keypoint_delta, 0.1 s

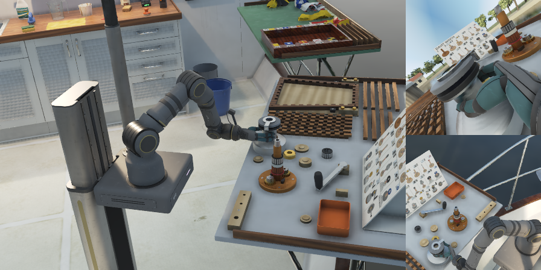R 191 931 1685, 94 10 32, 33 0 -95, 50, tips 13 7 105, 17 70 105, 3 70 105. Base. Camera 1003, -4 48 88, 100 8 0

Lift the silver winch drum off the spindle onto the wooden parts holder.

R499501500505501488497501511t500499500i500501500m500501500 B500500500
